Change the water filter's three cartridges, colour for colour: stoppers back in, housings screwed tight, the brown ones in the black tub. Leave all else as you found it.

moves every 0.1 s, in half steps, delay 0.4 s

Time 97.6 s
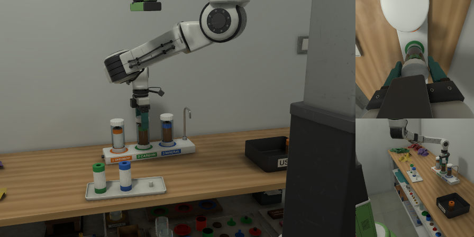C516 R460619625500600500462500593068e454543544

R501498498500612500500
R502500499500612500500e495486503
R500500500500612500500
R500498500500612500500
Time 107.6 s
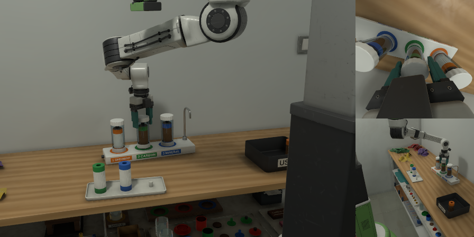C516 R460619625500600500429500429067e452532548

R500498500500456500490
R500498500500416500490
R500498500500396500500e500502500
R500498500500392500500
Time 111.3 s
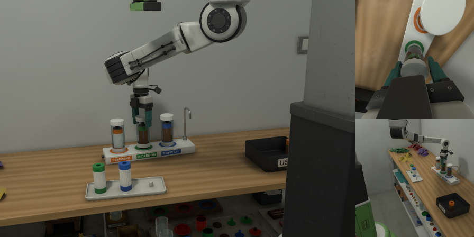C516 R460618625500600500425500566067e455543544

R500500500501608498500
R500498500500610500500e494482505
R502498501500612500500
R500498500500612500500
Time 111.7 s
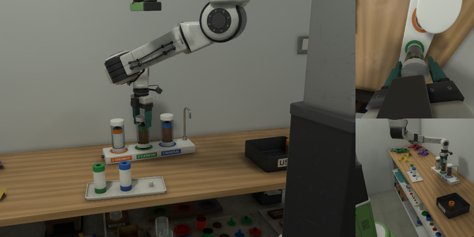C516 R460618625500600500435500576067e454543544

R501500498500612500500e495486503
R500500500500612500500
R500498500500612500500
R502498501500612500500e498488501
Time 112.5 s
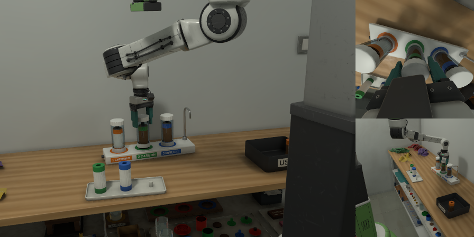C516 R460618625500600500580500560067e453538546

R500500500500612500500
R500498500500610500500
R502500499500610500500e498488501
R501500498500612500500
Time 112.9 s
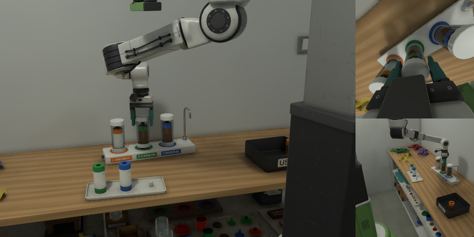C516 R460618625500600500598500482067e452535546

R500498500500612500500
R500498500500612500500e499494502
R500500500500612500500
R500500500500604500500
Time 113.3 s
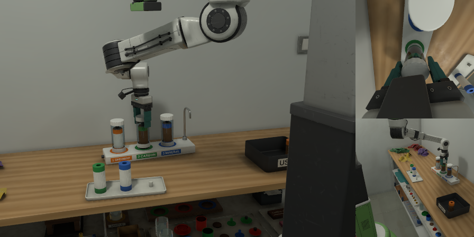C516 R460618625500600500554500416067e452534547

R500500500500566500500e498494499
R500498500
R500498500500504500500
hold
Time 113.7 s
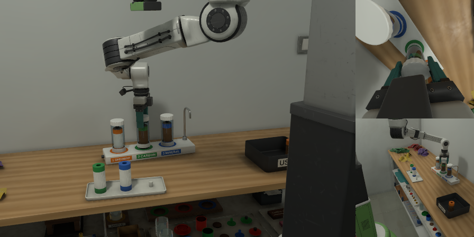C516 R460618625500600500474500403067e452532548

hold
R501500498500500500460
R501500498500500500460
R500498500500500500460
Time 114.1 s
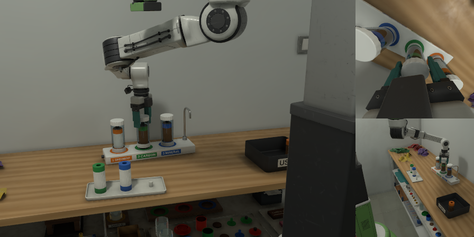C516 R460618625500600500447500415067e452531548

hold
R500500500500500500460
R501500498500500500490
R500500500500492500490
R500500500500456500490
R500498500500416500500e501504498
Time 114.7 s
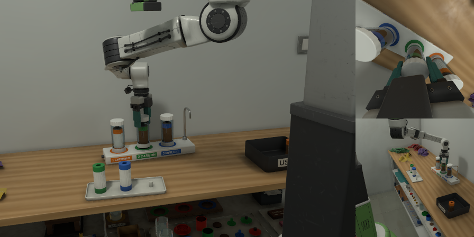C516 R460618625500600500447500415059e452531548

R500498500500396500500
R500498500500392500500e501504498
R500498500500392500500
R500496500500392500500e500502500
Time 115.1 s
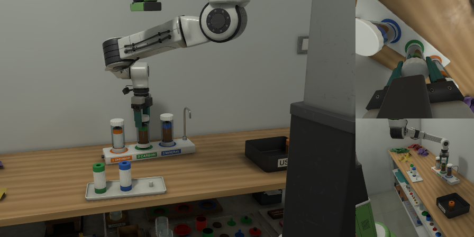C516 R460618625500600500467500406058e452532548

R500496500500392500500
R500496500500392500500
R500496500500392500500e501504498
R499494502500392500500
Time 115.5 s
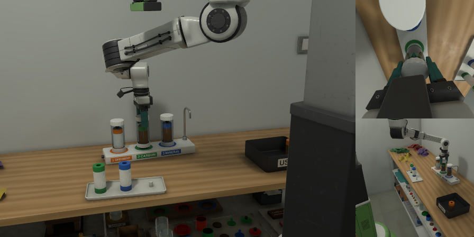C516 R460618625500600500544500410058e452533547

R499494502500392500500
R499494502500392500500e501506498
R499494502500392500500
R499494502500392500500
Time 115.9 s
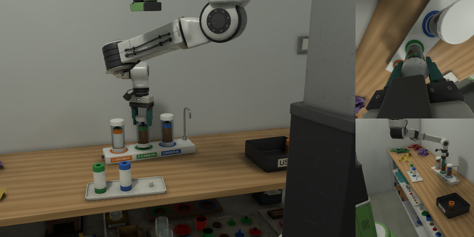C516 R460618625500600500595500468058e452535546

R499492502500392500500e501504496
R498492501500392500500e501500498
R498492501500392500500e501504498
R498492501500392500500e501508496
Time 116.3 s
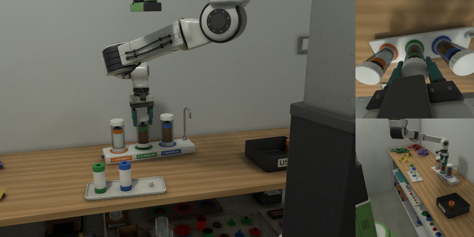C516 R460618625500600500589500545058e452537546

R498492501500392500500e501506496
R498492499500392500500
R498492499500392500500
R498492499500392500500e503510497
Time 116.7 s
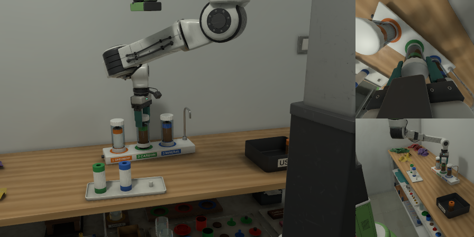C516 R460618625500600500530500595058e453538545

R498492499500392500500e502508499
R498492499500400500500e502508499
R498492499500436500500
R501496498500476500500
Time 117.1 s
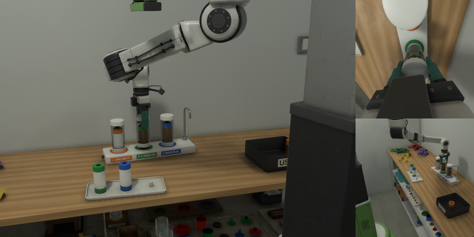C516 R460618625500600500462500593058e454541544

R502500499
hold
hold
hold
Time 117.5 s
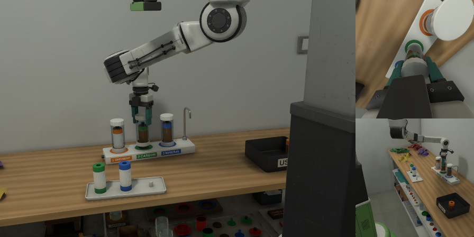C516 R460617625500600500412500548058e454543544

hold
R502498501
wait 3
R500486500500504500500
R500470500500512500500
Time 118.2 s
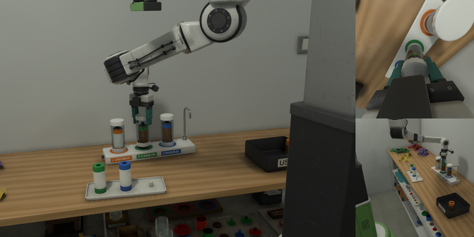C516 R460617625500600500412500548058e454543544

R501446498500520500500
R500424500500528500500
R500404500500532500500e479446500
R501398498500534500500e479440500
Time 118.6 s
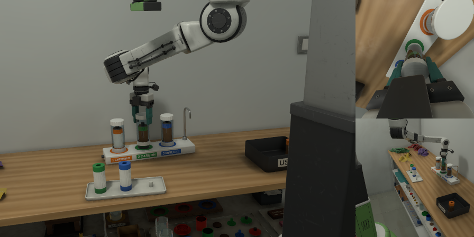C516 R460615625500600500414500550058e454543544

R502412494498534499500e484450497
R506436485498534499500e486466490
R517468463500534500500e484486470
R526494441500534500500e482502449
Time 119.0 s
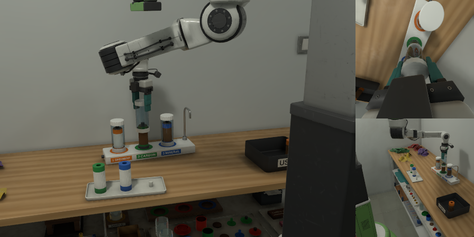C516 R460598625500600501426499567058e451535543

R533518422500532500500e483516437
R537538415498532499500e485524429
R536560421498534499500e493534438
R529578438499534498500e501540448
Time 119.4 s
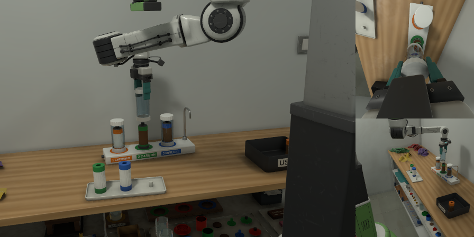C516 R463587620500600501445499584058e447527540

R519594456500534500500e509546463
R513602470500534500500e513546479
R509604484500534500500e515544492
R505598491500532500500e515538498
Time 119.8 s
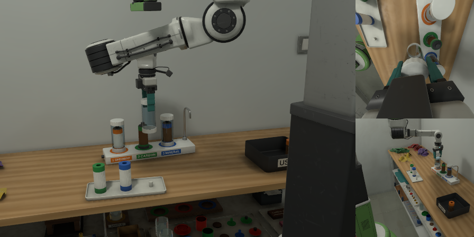C516 R470597603500600500468500595058e444532526

R501578496500532500500
R501556498500530500500
R500534500500522500500
R500518500500514500500
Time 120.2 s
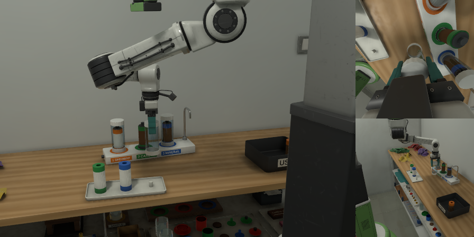C516 R472616598500600500490500599058e446542520

hold
hold
hold
R500502500500500500510
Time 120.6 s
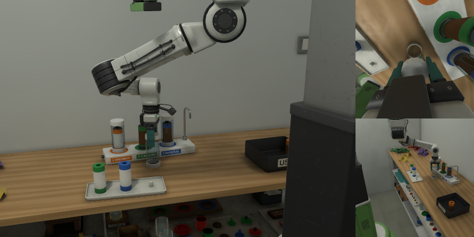C516 R473630597500600500511500599058e449547521

R500502500500500500509
hold
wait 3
R500490500
R500478500
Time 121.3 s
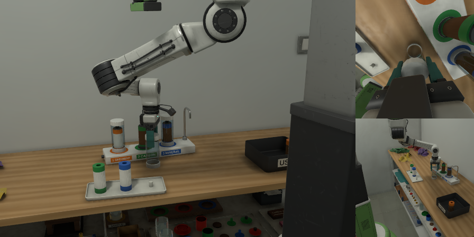C516 R472630597500600500514500599058e449547521

R500456500
R500432500e482462497
R497422510e482456505
R488430526e488460519
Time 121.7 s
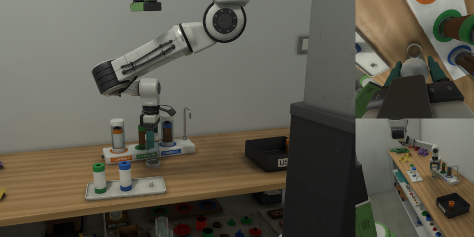C516 R472630597500600500514500599067e449547522

R478450552e498472541
R466470580e508480565
R460488594e517488578
R460496593e523494578
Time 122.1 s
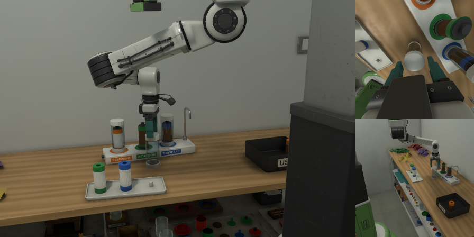C516 R472617598500600500513500599067e446540521

R467500576e523496563
R478502552e518496545
R488502528
R495500511
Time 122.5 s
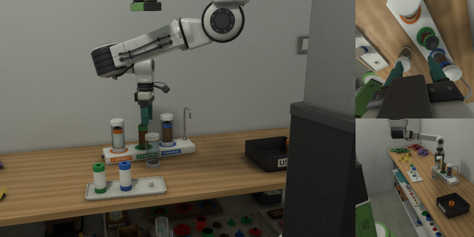C516 R466610613500600500513500599067e447536534

hold
hold
hold
hold
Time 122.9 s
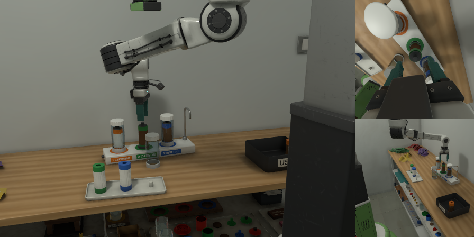C516 R461610625500600499513500599067e451535545

hold
R501512498500500500487
R500530500
R500554500
R500570500
R500560500
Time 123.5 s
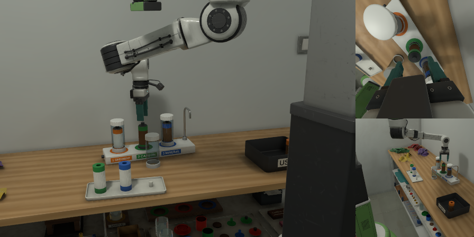C516 R460610625500600500513500599067e451535545

R502540501
R500518500
R500506500
hold
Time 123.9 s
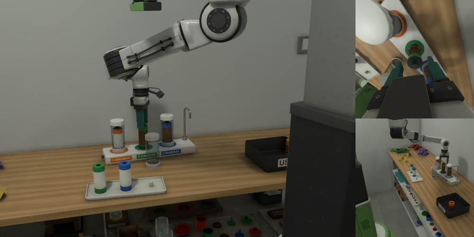C516 R460621625500600499513500599062e454541546

hold
R501498498500500500460
R501498498500500500460
R500500500500500500460
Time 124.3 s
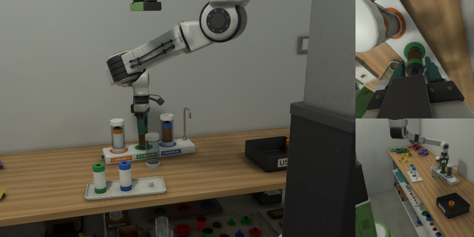C516 R460626625500600500513500599054e456544546

hold
hold
R500498500500500500460
R500498500500500500490
R500498500500500500490
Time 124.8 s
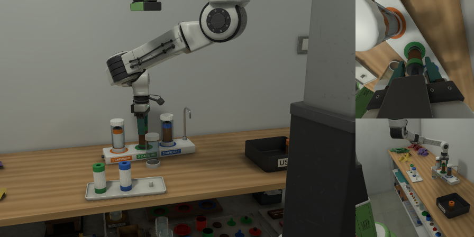C516 R460626625500600500514500599054e456544546

R500496500500500500490
R500486500e493486496
R500470500e488480497
R501444498e483470493
R504422499e480460490
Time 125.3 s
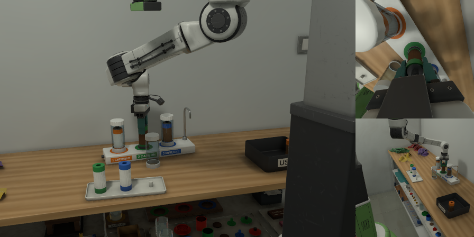C516 R460626625500600500513500599041e456544546

R509402497500506500500e478450491
R518394495500510500500e478448491
R534394491500514500500e481448494
R550404487500516500500e485452495
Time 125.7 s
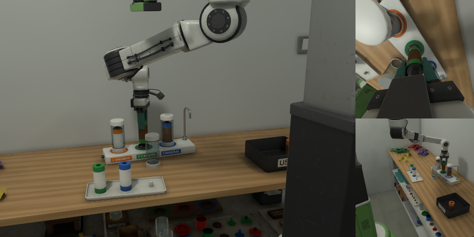C516 R460618625500600500513500599041e454540545

R567416484500516500500
R581428480498516499500
R592444477498518499500
R599460475500518500500e505482518
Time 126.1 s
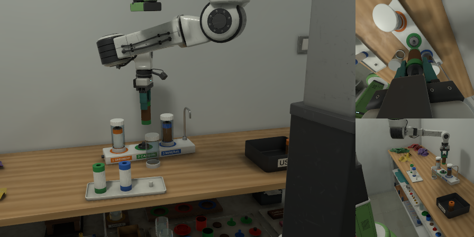C516 R466596624500600500521500598041e449529543

R606476473501518498500e510490524
R608486473499518498500e516500532
R608496473498518499500e520502539
R608502473500516500500
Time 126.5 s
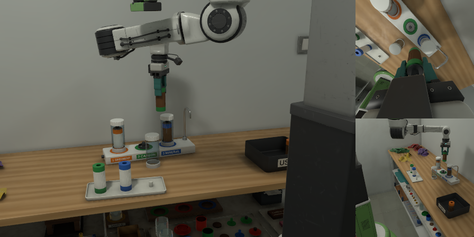C516 R483582619499600500534500594041e448522544

R608508471500516500500
R608512471500518500500
R608516473500518500500
R605518475501518498500e550514558
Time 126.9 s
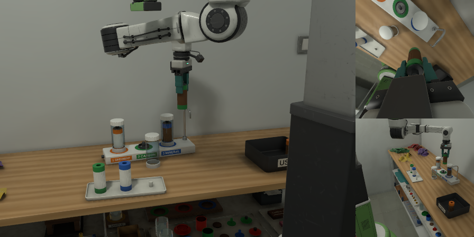C516 R506580614500600500546500589041e451521551

R606522473499518498500e555514560
R606524473498516499500
R606526473500516500500
R604528474500518500500
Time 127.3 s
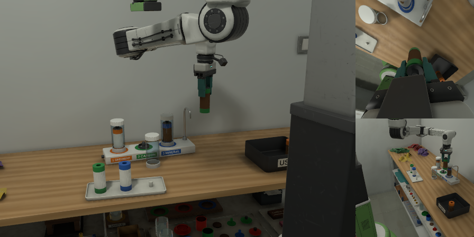C516 R529583608499600500557500582041e458524562

R602532474501518498500
R601536476501518498500e582524547
R599542475500516500500e585524544
R597550476500516500500e587528536
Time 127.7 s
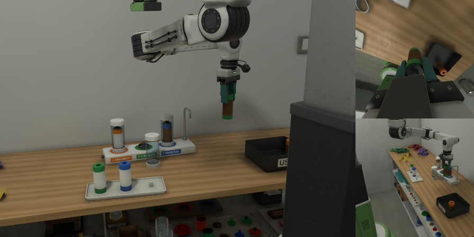C516 R552588602500600500567500575041e472529575

R590560477501518498500e586536525
R583566479501518498500e580538517
R572578482500516500500e572542509
R558588486500514500500e561544499
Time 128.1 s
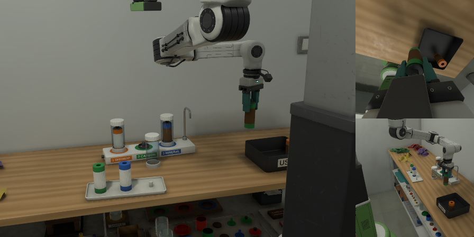C516 R574597597500600500576501566041e489534585

R538596490e543546490
R521596494501504498500e528546483
R507580498
R502558501
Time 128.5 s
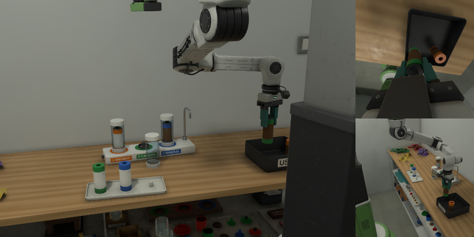C516 R590613592500600499583501556041e507542590

R500534500
R500518500
R498506499
hold
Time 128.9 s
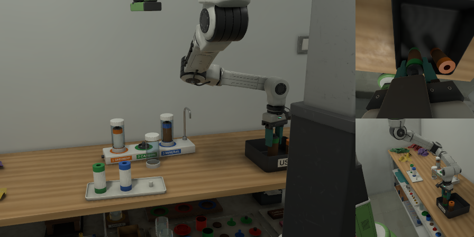C516 R594630591500600499585500553041e514552587

R500500500
hold
R500500500500500500510
hold
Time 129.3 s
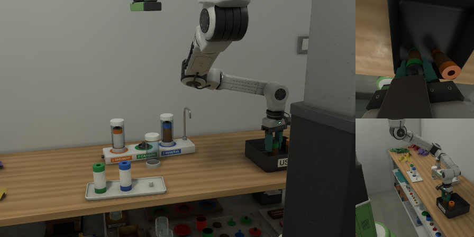C516 R594635591500600500585500553041e515555585

hold
hold
hold
hold
R500498500
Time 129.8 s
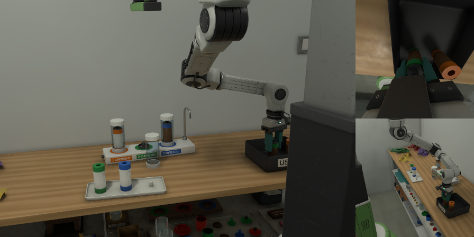C516 R594635591500600500585500553041e515555585

R500492500
R500482500
R500468500e497480512
R500458500
R501462498
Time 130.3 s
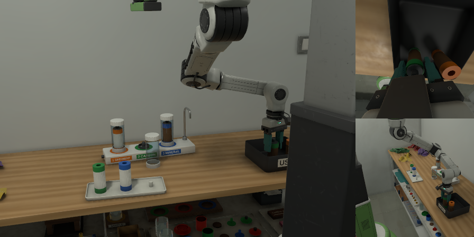C516 R594635591500600500585500553051e515555585

R500474500
hold
hold
hold
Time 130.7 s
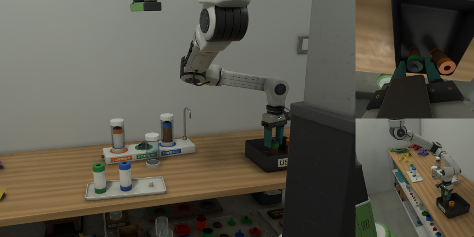C516 R594631591500600500585500553051e514551587

hold
hold
R500498500500500500460
R500498500500500500460
R500500500502500501460
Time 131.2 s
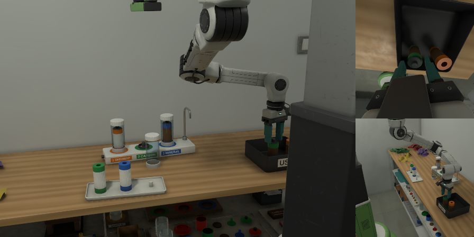C516 R594626592500600500585500553051e513550588

hold
R501500498500500500460
R500498500500500500460
hold
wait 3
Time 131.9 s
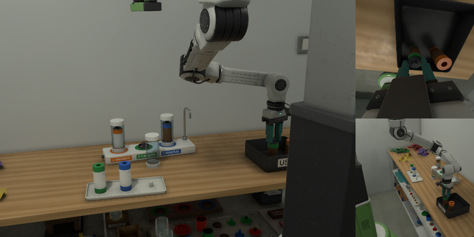C516 R594626591500600500585500553031e513550588

R500494500
R500480500
R493470496
R479466492500498500500
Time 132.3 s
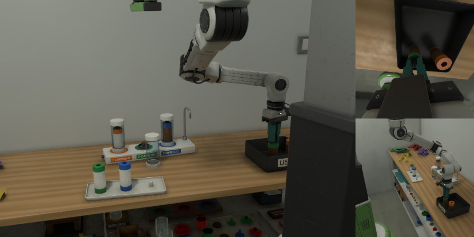C516 R594626592500600500585500553015e513550588

R456470487500494500500e454484495
R427482479498488499500e428488483
R407492470498486501500e407492468
R395494467499484502500e398494457
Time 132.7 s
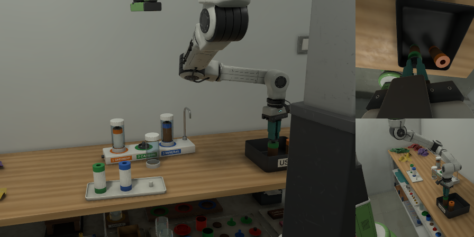C516 R594623591500600500585500553014e512549588

R393494466499484502500e396490449
R391494466500484500500e397486440
R393494466500484500500e398478435
R393494466499484502500e403476428
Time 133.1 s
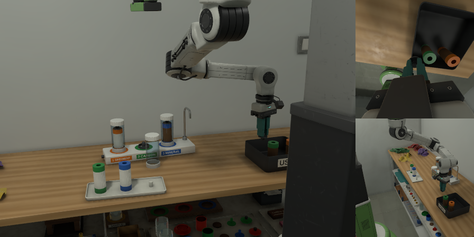C516 R580618587500600500581500559014e498546584

R393494466498484501500e407470420
R391494466498482499500e410464411
R391494466500482500500e416458404
R393492466499484502500
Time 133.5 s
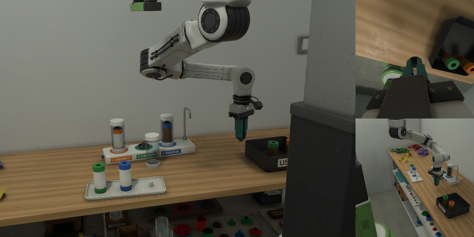C516 R557617580501600501573499568014e475543572

R393494466499484502500
R394494465500484500500e442448387
R393494466500484500500e450442387
R393494466500484500500e463446385
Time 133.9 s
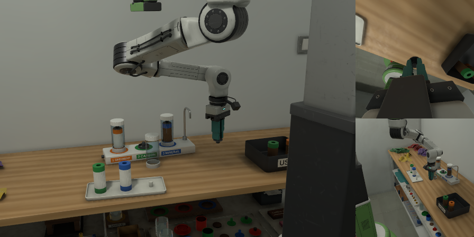C516 R536616574501600500565499576014e456536553

R391494466500484500500e475468365
R391492466500484500500e489490353
R393494468499482502500e504514351
R393494466499482502500e517518363
